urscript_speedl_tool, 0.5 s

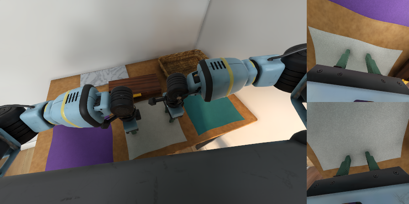R 78 488 248, -1 100 0, -31 0 95, 45. L -96 489 193, 0 100 1, -32 -1 95, 48. Base. Head -7 56. Camera 507, 0 83 56, 100 0 0

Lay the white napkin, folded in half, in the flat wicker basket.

speedl(in_tool([0.000, 0.000, 0.013, 0.00, 0.00, 0.00]), a=5) # right
rq_move(151) # right
speedl(in_tool([0.000, 0.000, 0.013, 0.00, 0.00, 0.00]), a=5) # left
rq_move(144) # left
set_base([0.000, 0.000, 0.000])
set_head([0.00, 0.00])
